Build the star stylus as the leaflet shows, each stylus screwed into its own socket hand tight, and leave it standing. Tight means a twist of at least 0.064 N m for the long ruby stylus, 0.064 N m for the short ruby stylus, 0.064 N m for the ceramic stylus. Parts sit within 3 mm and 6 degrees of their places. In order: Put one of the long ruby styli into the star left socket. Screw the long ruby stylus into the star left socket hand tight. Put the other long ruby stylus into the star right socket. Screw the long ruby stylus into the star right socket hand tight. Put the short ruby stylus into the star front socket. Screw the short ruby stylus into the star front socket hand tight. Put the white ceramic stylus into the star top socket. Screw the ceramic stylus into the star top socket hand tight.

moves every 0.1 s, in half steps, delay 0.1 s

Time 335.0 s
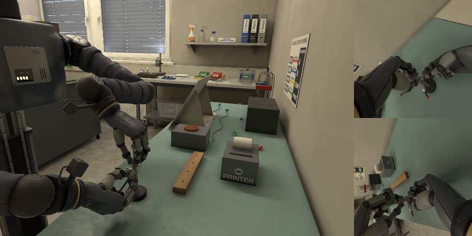C517 R471578374530500595568570479004t514537624i524555625m505556624r490543556l478542551e366536312 L473571382512599501407511535004t515464624i524443625m507446625r490460564l479461558e468540466

Lr500500497
L500500500500502500500l500500498
L500500500500508500500m500506497r500500497l500500498
L500500500502514499500
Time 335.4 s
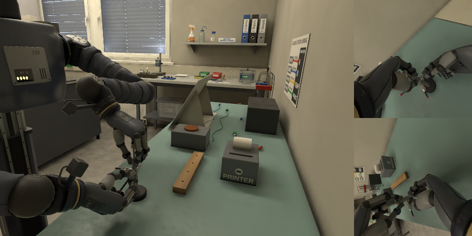C517 R471578374530500595568570479004t514537624i524555625m505556624r490543556l478542551e366536312 L473571382512599501407511535003t515464624i523443625m506447625r491460561l479461555e468540466

L503500501503522501500r499499497l500499498
Rt501513496 L502500499503530501500
L500500500504534500500
L500500500504534500500t499486495i499508497r500499499l500499499e514482529
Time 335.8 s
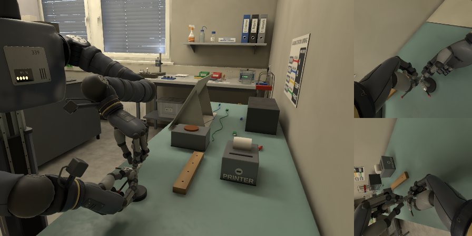C517 R471578374530500595568570479004t514537624i524555625m505556624r490543556l478542551e366536312 L473571382512599501414510550003t517464624i523443625m506447625r490460558l479460553e470539471

L500500500503532501500
L500498500503532501500
L500498500503534501500t497486495i498509497m499504498r500499499l500499499
L500500500504534500500
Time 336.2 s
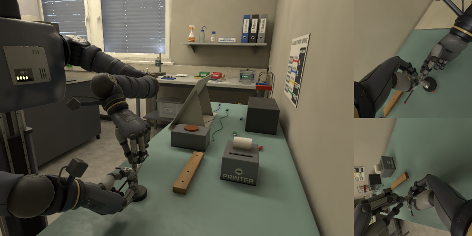C517 R471578374530500595568571479004t514536624i523554625m505556624r490543556l478542551e366536312 L473571382512599501429508570002t518463624i524443625m506448624r490459557l478459552e472536476

L500498500504532500500
L503498501503532501500i498510496m500504498r500499499
L502498499503532501500t496486495i497511496m500505498
L500498500504532500500t496485494i497512495m500505497
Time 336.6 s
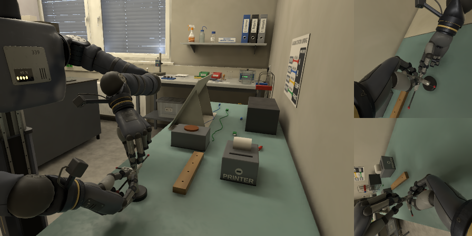C517 R471578374530500595568571479004t514536624i523554625m505556624r490543556l478542551e366536312 L473571382513599501449506586001t518462624i524442625m505449624r490458556l478458551e474533481

L500498500504534500500t495485494
L500498500504534503500t495483493i498514495m500505497
L501498502504532503500e509480511
L500498500503530501500t495488495i498511496m500503498
